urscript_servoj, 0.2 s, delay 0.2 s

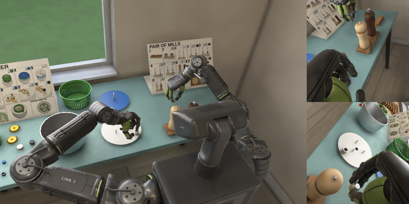R joints 71 27 -39 69 87 -99 -51, 554 -158 189, 0 0 -100, 6 100 0, 8, tips 15 34 124, 24 57 126, 6 58 125, -10 42 56, -22 41 51. L joints 99 62 -87 124 108 -55 24, 371 104 217, -28 -28 -92, -71 70 0, 14, tips 18 -26 107, 17 -68 108, 6 -44 74, -10 -40 66, -22 -39 59. Torso joints 369. Base. Camera -336 341 1079, 68 -29 -67, -34 -94 6
servoj([1.2405, 0.4767, -0.6732, 1.2067, 1.5203, -1.7304, -0.8961]) # right
rq_move(233) # right
set_thumb([0.015, 0.034, 0.124]) # right
set_index([0.024, 0.057, 0.126]) # right
set_middle([0.006, 0.058, 0.125]) # right
set_ring([-0.010, 0.042, 0.056]) # right
set_little([-0.022, 0.041, 0.051]) # right
servoj([1.7349, 1.0779, -1.5247, 2.1566, 1.8765, -0.9545, 0.4163]) # left
rq_move(217) # left
set_thumb([0.018, -0.026, 0.107]) # left
set_index([0.017, -0.068, 0.108]) # left
set_middle([0.006, -0.044, 0.074]) # left
set_ring([-0.010, -0.040, 0.066]) # left
set_little([-0.022, -0.039, 0.059]) # left
set_torso([0.369])
set_base([0.000, 0.000, 0.0000])

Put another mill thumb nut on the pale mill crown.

servoj([1.2372, 0.4787, -0.6655, 1.2494, 1.5526, -1.7683, -0.8863]) # right
rq_move(255) # right
set_thumb([0.017, 0.049, 0.119]) # right
set_index([0.023, 0.050, 0.123]) # right
set_middle([0.006, 0.051, 0.123]) # right
set_ring([-0.010, 0.042, 0.057]) # right
set_little([-0.021, 0.040, 0.052]) # right
set_little([-0.021, -0.039, 0.059]) # left
set_base([0.000, 0.000, -0.0001])
